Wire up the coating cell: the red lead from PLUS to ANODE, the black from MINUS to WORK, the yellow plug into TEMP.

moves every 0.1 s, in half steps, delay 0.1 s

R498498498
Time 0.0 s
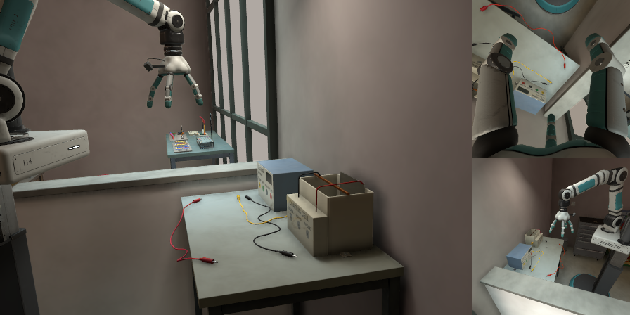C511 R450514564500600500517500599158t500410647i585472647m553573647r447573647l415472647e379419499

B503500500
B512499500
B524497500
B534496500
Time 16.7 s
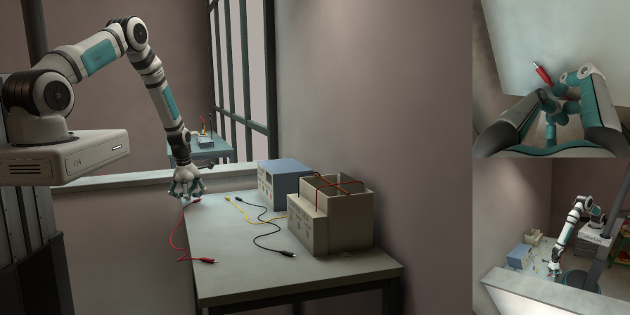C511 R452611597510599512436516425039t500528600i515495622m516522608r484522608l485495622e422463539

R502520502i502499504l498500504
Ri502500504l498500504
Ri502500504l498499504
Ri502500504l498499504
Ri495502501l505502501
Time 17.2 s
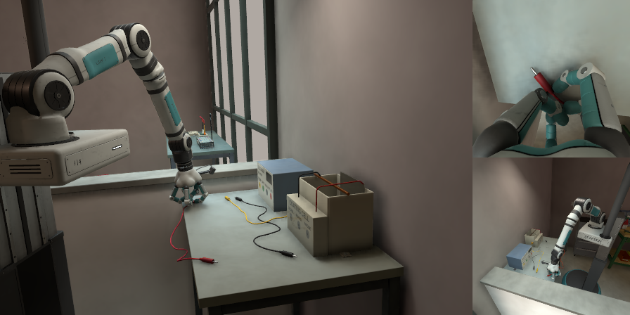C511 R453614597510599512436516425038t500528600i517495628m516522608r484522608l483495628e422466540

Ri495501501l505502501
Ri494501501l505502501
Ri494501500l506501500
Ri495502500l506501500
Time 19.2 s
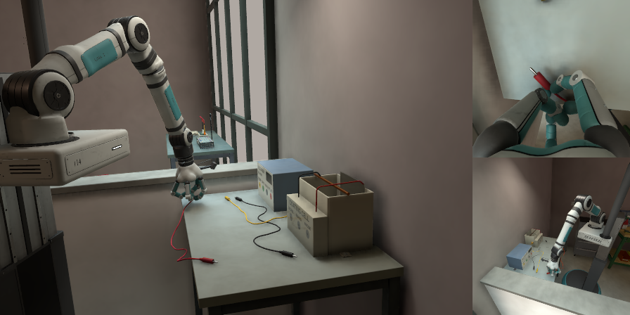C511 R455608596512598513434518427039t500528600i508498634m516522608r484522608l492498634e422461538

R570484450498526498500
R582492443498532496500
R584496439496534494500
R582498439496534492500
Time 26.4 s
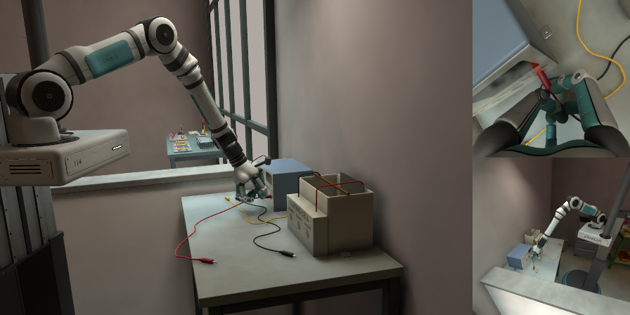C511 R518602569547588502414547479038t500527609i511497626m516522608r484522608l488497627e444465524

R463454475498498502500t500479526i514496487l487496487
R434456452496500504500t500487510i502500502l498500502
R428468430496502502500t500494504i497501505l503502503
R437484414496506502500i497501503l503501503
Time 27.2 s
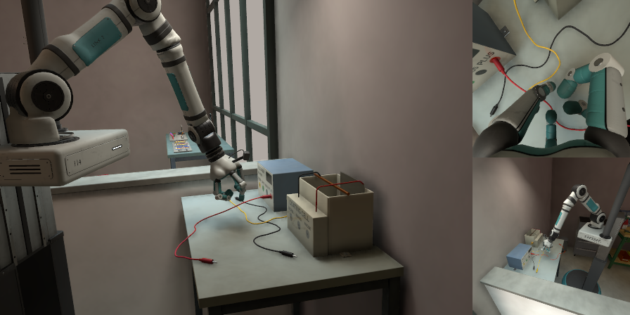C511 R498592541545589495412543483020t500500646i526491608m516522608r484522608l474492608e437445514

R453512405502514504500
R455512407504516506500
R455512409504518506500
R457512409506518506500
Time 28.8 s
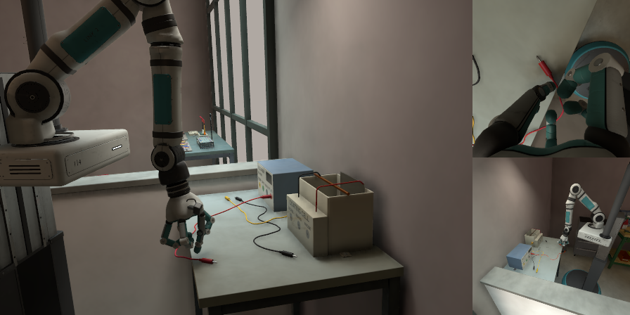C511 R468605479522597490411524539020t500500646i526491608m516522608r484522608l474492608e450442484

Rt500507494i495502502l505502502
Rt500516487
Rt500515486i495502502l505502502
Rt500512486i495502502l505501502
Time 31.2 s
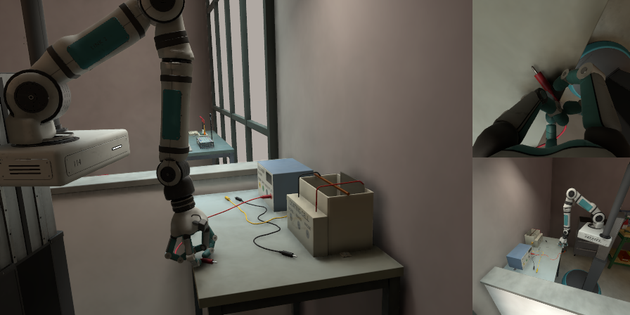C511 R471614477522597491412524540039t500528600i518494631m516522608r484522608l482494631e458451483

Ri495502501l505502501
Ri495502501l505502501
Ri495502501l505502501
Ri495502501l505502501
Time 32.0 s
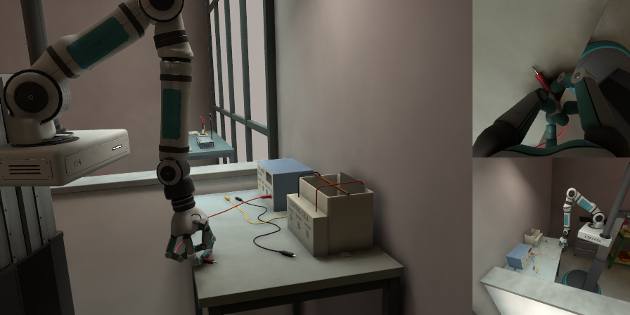C511 R471614477522597491412524540039t500528600i511497634m516522608r484522608l489497634e458451483

hold
hold
R496498498
R498494498500500498500
R500484498
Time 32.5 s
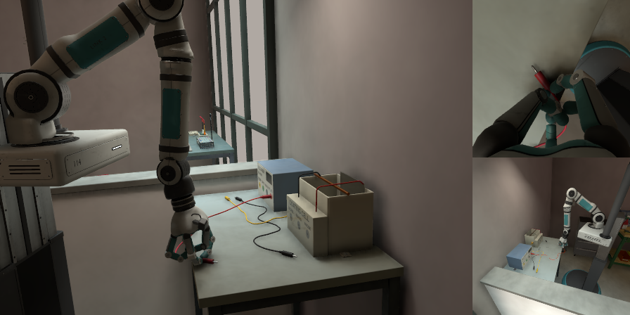C511 R471613477522597491412524540039t500528600i509497634m516522608r484522608l491497634e458451483

R504474500500500496500i496501498l504501498
R514470500500496494500i495501498l505501498
R524470499498492494500
R530478499494484500500i494501498l506501498
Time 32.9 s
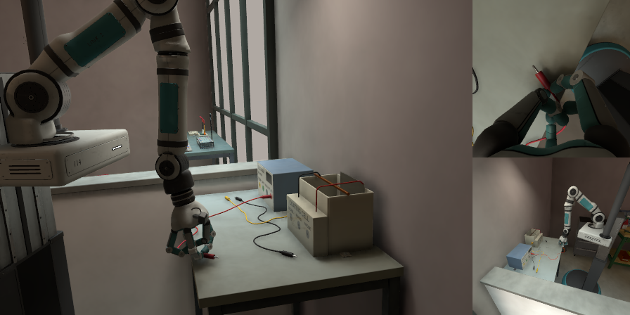C511 R473609477525596491412526539039t500528600i509498635m516522608r484522608l491498635e455447482

R532488501490476504500
R536492501490472506500
R542494501494474508500
R558496500506482508500
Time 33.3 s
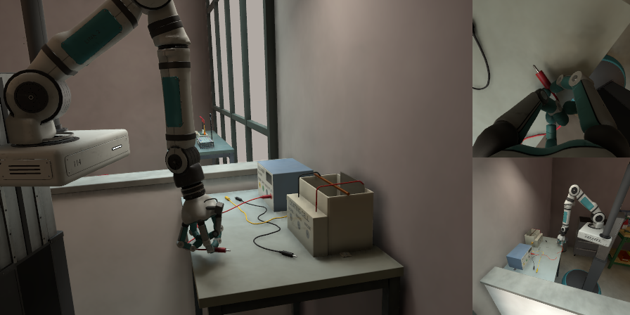C511 R480606478524596489406526523039t500528600i509499636m516522608r484522608l491498636e453444482

R576496502516488508500
R590496501524492507500
R594498503528492507500
R584496503528486503500
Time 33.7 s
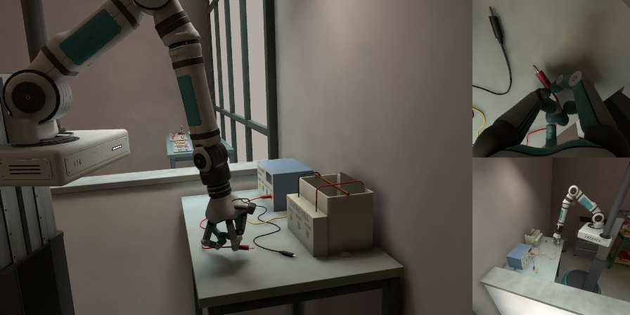C511 R496606479519598502403518515039t500528600i508499636m516522608r484522608l491499636e456446474

R570496504524478497500
R550496502518474493500
R534496501514474490500
R526498499510478486500
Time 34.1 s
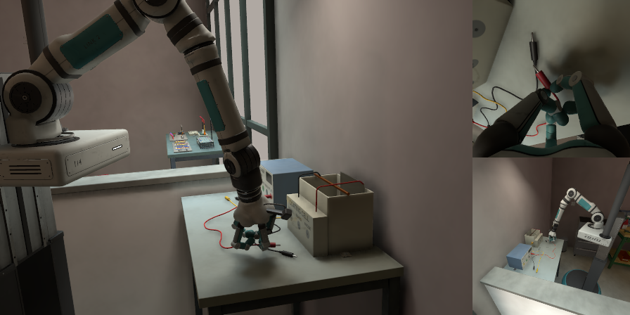C511 R512605480517596521401516503039t500528600i508499636m516522608r484522608l491499636e460452467

R524498499508482486500
R522498501504488490500
R518498501502494494500
R510498500
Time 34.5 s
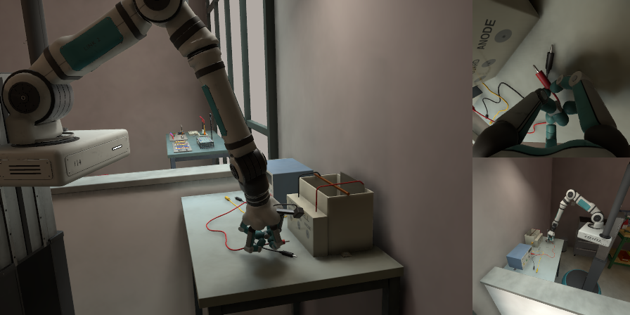C511 R518605481522593529404525491039t500528600i508499636m516522608r484522608l491499636e462454464

hold
hold
hold
R504492500500498500500
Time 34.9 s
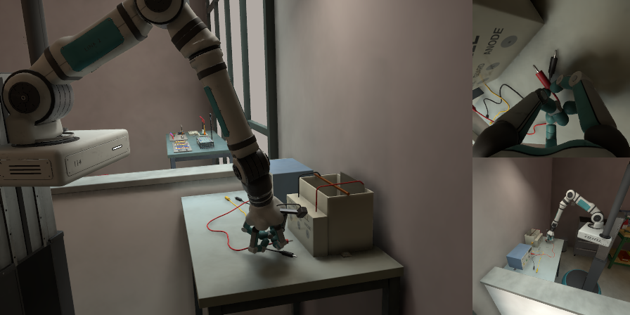C511 R520605481522593530404526490039t500528600i508499636m516522608r484522608l491499636e462455464

R514486502
R522484501
R526484501
R524490501
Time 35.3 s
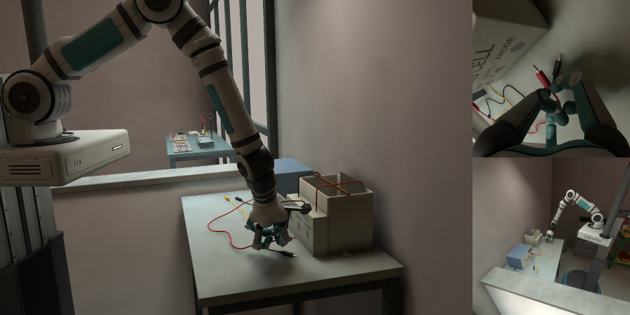C511 R523603482522593530404526489039t500528600i508499636m516522608r484522608l491499636e462455464

R520494503500500498500
R516496504
R512496502
R508498500
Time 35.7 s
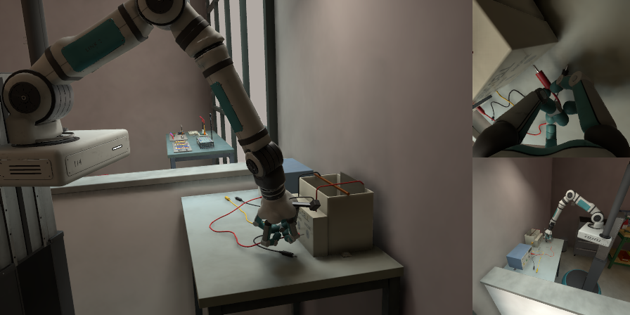C511 R528602483522593530404527489039t500528600i508499636m516522608r484522608l491499636e463456465

R508498500500500498500
R506498500502502492500
R504496500504504488500
R502496498504504486500
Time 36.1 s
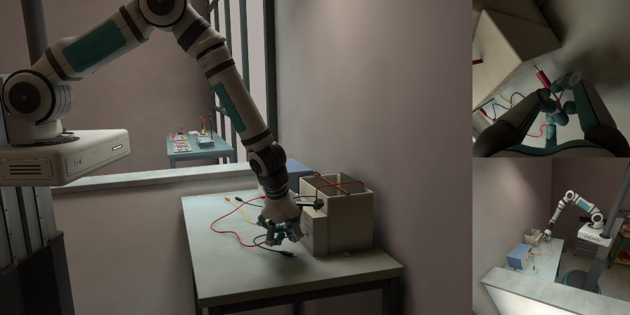C511 R531602483525592530405529490039t500528600i509499636m516522608r484522608l491499636e463456465

R502496496502504484500
hold
hold
R502498498
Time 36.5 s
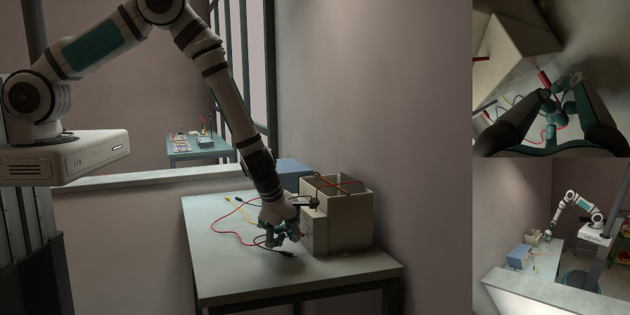C511 R531602483534589531408538492039t500528600i509500636m516522608r484522608l491500636e463455465

hold
Rt500500499
hold
R500496500502500496500
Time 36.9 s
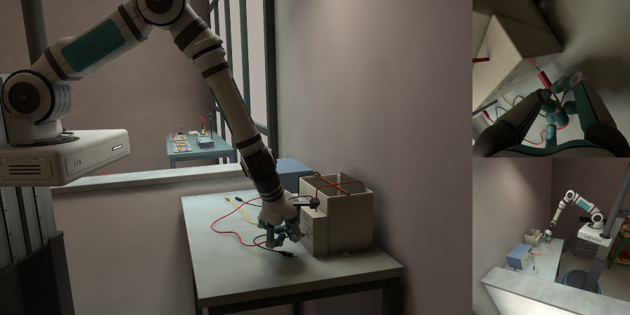C511 R532602483534589531408538492039t500528600i509501636m516522608r484522608l491500636e463456465

R502496500502502492500
R504496500502504490500
R506496500502502490500
R508496500502502492500
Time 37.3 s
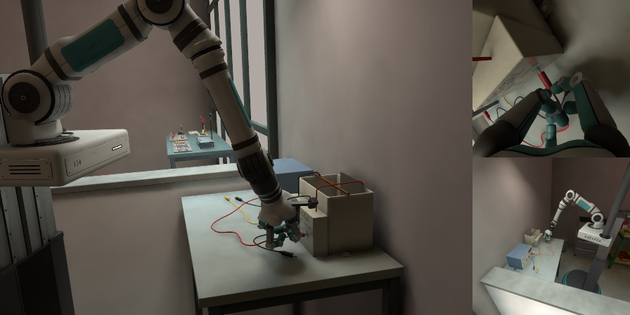C511 R532601483538587531409542494039t500528599i509501636m516522608r484522608l491501636e463456465

R512496500
R512496502
R512494502
R514496502
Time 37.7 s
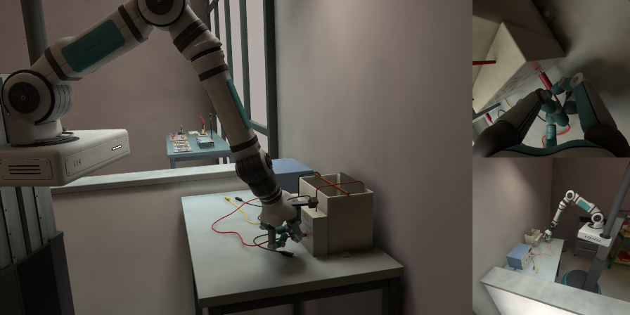C511 R534601483541586531411545495039t500528599i509503635m516522608r484522608l491503635e463456465

R516496502i495495498
R518494503i496495499l505494499
R518494503
R516496502t500500501l503494500
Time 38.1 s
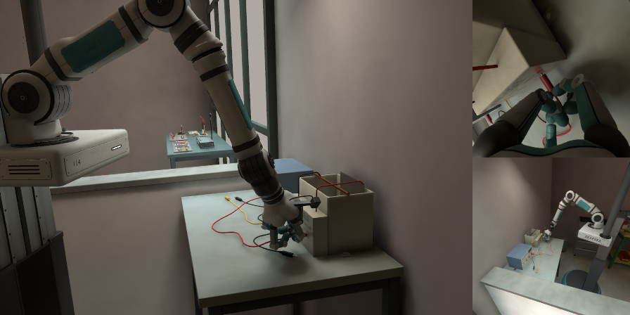C511 R535601483541586531411545495039t500528599i509505634m516522608r484522608l491505634e463457465

R512494502i497493500
hold
hold
R514494502
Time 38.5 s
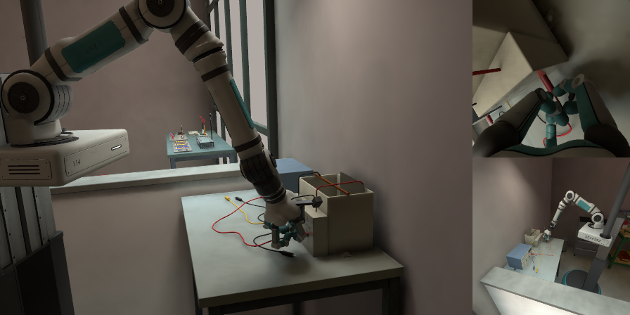C511 R536601483541586531411544495039t500528600i509506634m516522608r484522608l491506634e463457465

R518494501
hold
R514494502
R504496500
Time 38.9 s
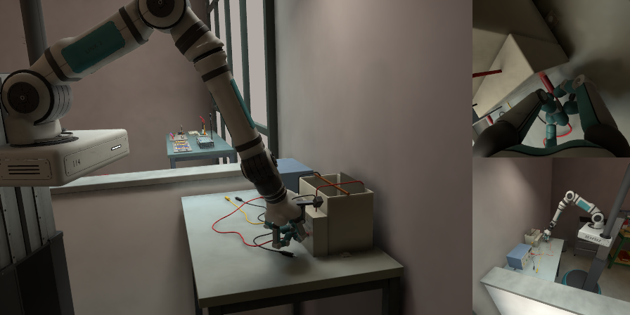C511 R536601484541586531410544495039t500528600i509508633m516522608r484522608l491508633e464457465

R494496498
R488496496
R486496496
R488496496
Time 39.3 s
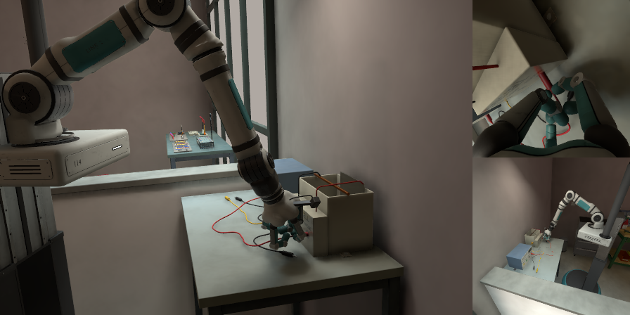C511 R535601483541586531411545495039t500528600i509502635m516522608r484522608l491502636e463456465

Ri496498498
hold
R500498500t500500499i496499498l504499498
Ri496498498
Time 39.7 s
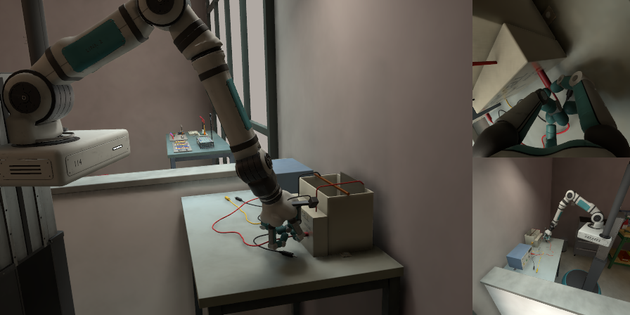C511 R534601483542585531411545495039t500528600i509499636m516522608r484522608l491499637e463456465

R500496498i496497498l504498498
hold
hold
R500478498t500498515i505495488l496496488
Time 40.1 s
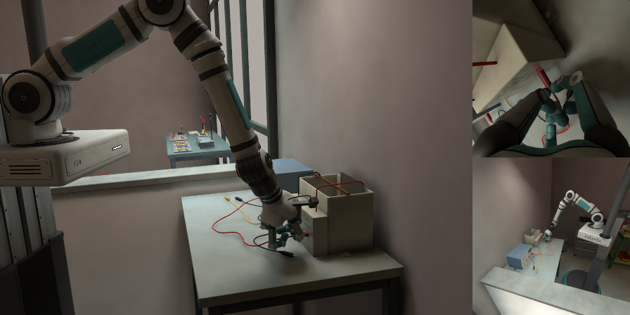C511 R534601483541586531411545495039t500528599i509499636m516522608r484522608l491499637e463456465

R494458500t500482540i521491465l480491465
R458448515500496500500t500476541i521493472l480492472
R425450534500486502500i512497489l488496489
R426462562500472502500t500489509i503499500l496499500
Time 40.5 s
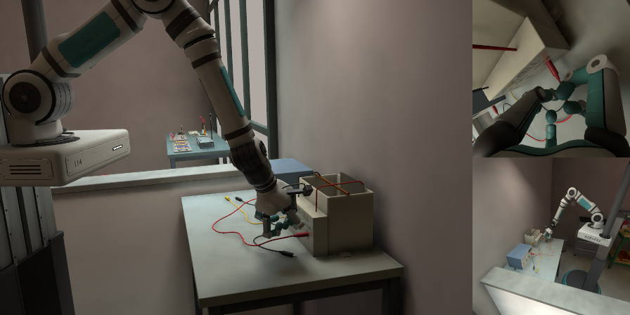C511 R528593485541586532411545493026t500509640i526492606m516522608r484522608l475492607e459449465

R441480588500458502500t500494504l500500501
R451494600500450502500t500496503i499500500
R459500601500448502500
R463504601500446500500
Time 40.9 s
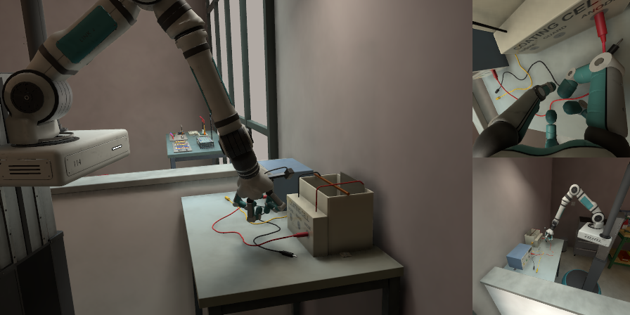C511 R515589505527586543417544465020t500500646i526491608m516522608r484522608l474491608e453443473

R467504599500446500500
R469506599498446500500
R471508599496444498500
R475510599496444496500
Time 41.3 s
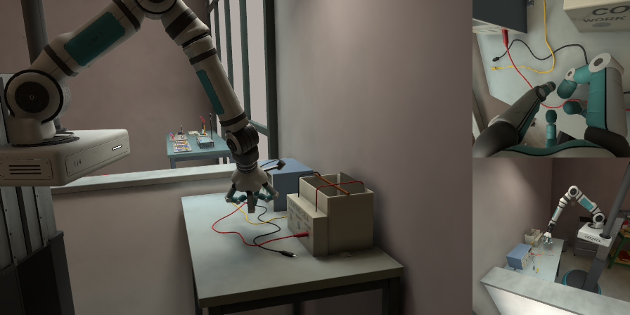C511 R508591528508587548439543433020t500500647i526491608m516522608r484522608l474491608e454446483

R477510599496444494500
R479510599494444494500
R481510599492444492500
R483512599492446490500
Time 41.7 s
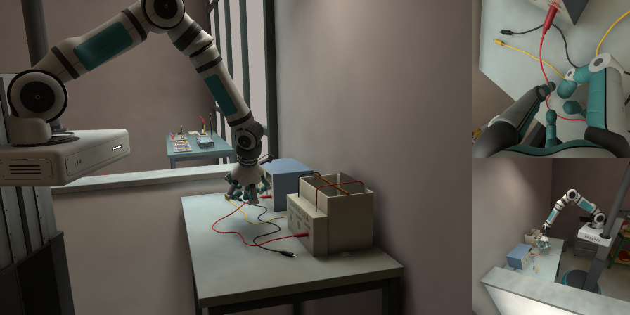C511 R503594550491590543475540412020t500500647i526491608m516522608r484522608l474491608e455453497

R483514601492446488500
R485516601490446486500
R489516600488448484500
R493520598489452480500
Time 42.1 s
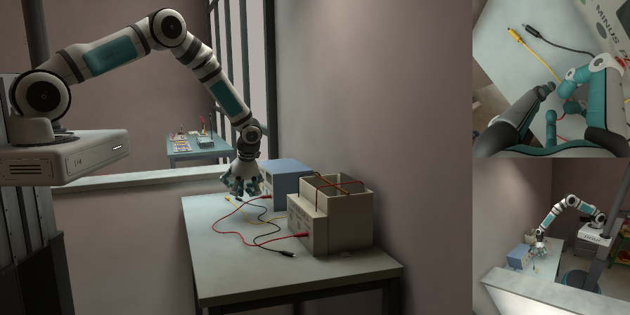C511 R500598573484594530518533407020t500500647i526491608m516522608r484522608l474491608e453463512

R495524592491460480500
R496524568496474488500
R499520540500488494500
R500510514
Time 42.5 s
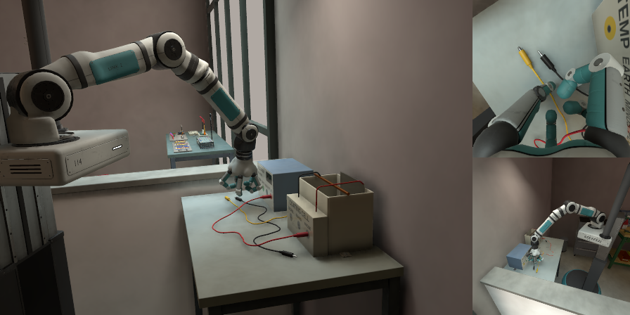C511 R499604591488597521545524414020t500500647i526491608m516522608r484522608l474491608e449475524

hold
hold
hold
Rt500505495i495502502l505502502
Rt500515488
